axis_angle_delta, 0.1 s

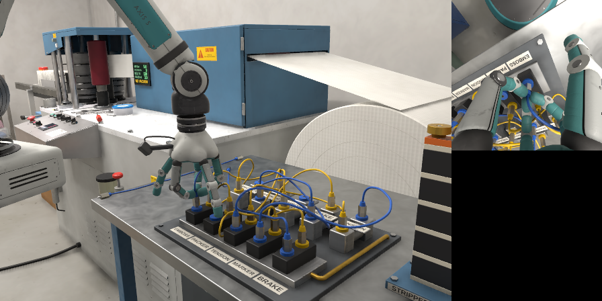R 337 -293 880, 0 0 -100, 98 -18 0, 7, tips 0 -11 130, 93 -30 143, 8 10 131, -7 9 130, -93 -30 143. Base. Camera -289 -756 1189, 82 50 -26, 51 -86 -3

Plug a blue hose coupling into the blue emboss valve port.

position: 0.0 0.1 -0.3; rotation: 0.01 1.00 -0.04 0.4; gripper: 0.0; thumb: 0.0 0.7 -0.4; index: 0.4 -0.1 -0.2; middle: -0.5 -0.7 -0.5; ring: 0.5 -0.6 -0.5; little: -0.4 -0.1 -0.2
base: 0.0 0.0 0.0
